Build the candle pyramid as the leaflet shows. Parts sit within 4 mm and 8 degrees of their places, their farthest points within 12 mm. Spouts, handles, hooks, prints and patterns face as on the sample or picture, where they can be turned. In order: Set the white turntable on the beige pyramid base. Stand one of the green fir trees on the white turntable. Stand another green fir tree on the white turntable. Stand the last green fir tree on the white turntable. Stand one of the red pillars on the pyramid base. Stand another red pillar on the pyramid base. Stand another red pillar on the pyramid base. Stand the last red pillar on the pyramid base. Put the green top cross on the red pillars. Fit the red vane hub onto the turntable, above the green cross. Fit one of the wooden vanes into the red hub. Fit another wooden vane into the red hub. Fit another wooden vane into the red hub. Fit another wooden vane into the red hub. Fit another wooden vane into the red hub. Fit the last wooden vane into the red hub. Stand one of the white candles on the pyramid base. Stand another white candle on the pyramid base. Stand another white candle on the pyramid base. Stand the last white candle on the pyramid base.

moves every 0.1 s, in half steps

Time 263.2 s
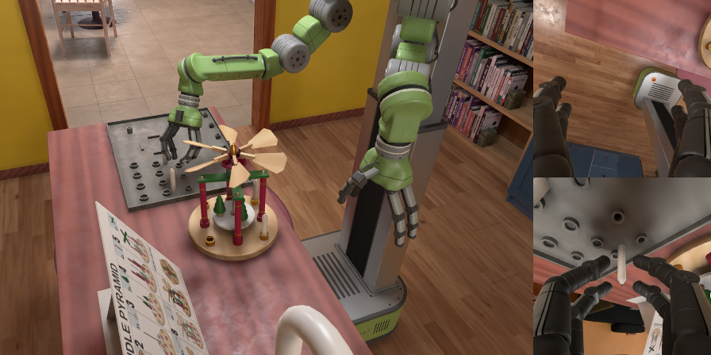C537 R449696527484586452595500468026t519479646i518521647m482521647r482479647e527641593 L564651423500600499438501578126t518574647i518426647m482426647r482574647e586614493

R496522490
R493536484500502500500
R493542480
R494536483
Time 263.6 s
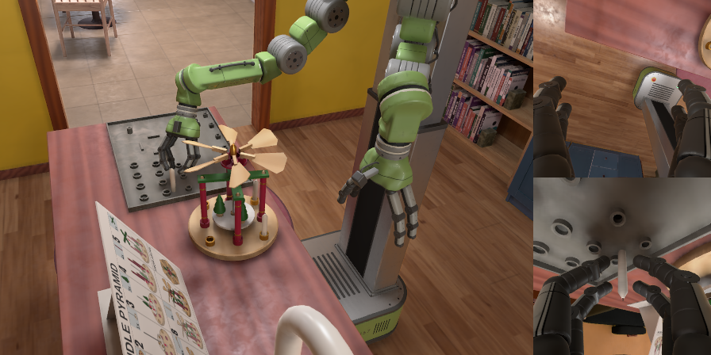C537 R447704523484587453594500467026t519479646i518521647m482521647r482479647e525641591 L564651423500600499438501578126t518574647i518426647m482426647r482574647e586614493

R496524488
R499514493499500502500
hold
hold
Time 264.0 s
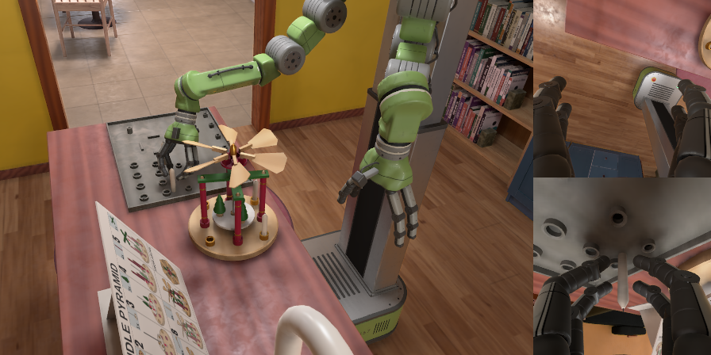C537 R446706522483586453594500467026t519479646i518521647m482521647r482479647e523641589 L564651423500600499438501578126t518574647i518426647m482426647r482574647e586614493

hold
hold
Rm500491500r500508500
hold
Rm500491499r500509500
